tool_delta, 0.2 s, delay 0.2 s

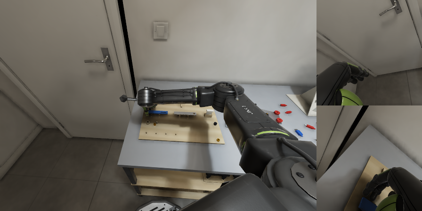R -58 539 482, -1 100 0, 6 0 100, 30, tips 15 24 125, 24 69 126, 6 69 126, -10 40 66, -21 39 59. L -390 199 141, 0 100 0, 39 0 -92, 96, tips 15 12 123, 21 -106 124, 4 -106 125, -13 -107 122, -28 -104 102. Base. Head -23 46. Camera 574, 0 72 70, 100 0 0

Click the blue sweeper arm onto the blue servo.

R500500502500500500488t500506500i500493500m500494500r500500499l499500499 L500500500 B500500500
